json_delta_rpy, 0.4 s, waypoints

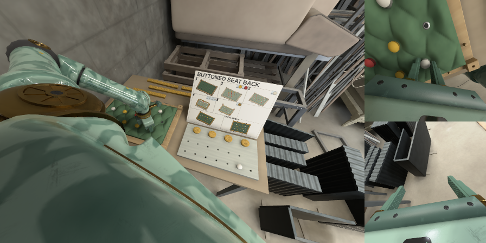R 77 -500 655, 64 -37 -68, -65 -74 -21, 110. L 232 431 907, 0 0 -100, -30 -95 0, 26. Base. Head 43 54. Camera 86 49 1478, 43 40 -81, 68 -73 0

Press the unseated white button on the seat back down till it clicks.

{"right": {"position": {"x": 0.1, "y": -0.1, "z": -0.1}}, "left": {"position": {"x": 0.0, "y": -0.2, "z": 6.4}, "rotation": {"roll": -0.3, "pitch": -0.2, "yaw": 0.0}, "grip": 0.35}, "base": {"forward": 0.0, "left": 0.1, "turn_left": 0.0}}
